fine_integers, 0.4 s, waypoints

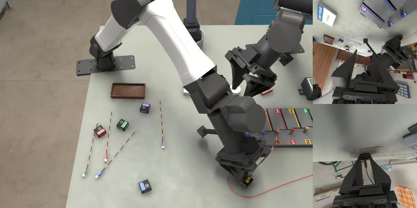R 514 26 17, 57 41 -71, -60 80 -2, 24. L 354 50 143, 17 -56 -81, 96 29 0, 42. Camera 786 -217 692, -61 8 -79, 13 99 -1
51374,2585,1675,-7563,22531,2881,2376,35372,5011,14299,15507,20817,-4987,4230

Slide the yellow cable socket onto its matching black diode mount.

51368,2580,1676,-7565,22535,2881,4177,35372,5011,14299,15507,20817,-4987,4230
